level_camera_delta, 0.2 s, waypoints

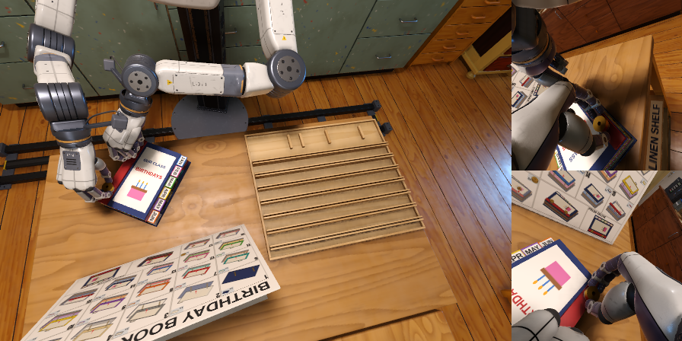R -332 587 197, 0 100 0, -5 0 -100, 17, tips 15 30 124, 24 63 125, 6 60 124, -10 43 56, -22 42 51. L -290 587 310, 0 100 0, 65 0 76, 29, tips 15 -25 124, 24 -69 125, 6 -69 126, -10 -40 66, -22 -39 59. Base. Camera 656, 7 92 40, 100 -8 0

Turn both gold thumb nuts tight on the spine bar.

R500500500500500500485t501509498i499495499m500497499r500501500l500500500 L501499500500500500492t500495500i500509500m500506500r500500500l500500500 B500500500
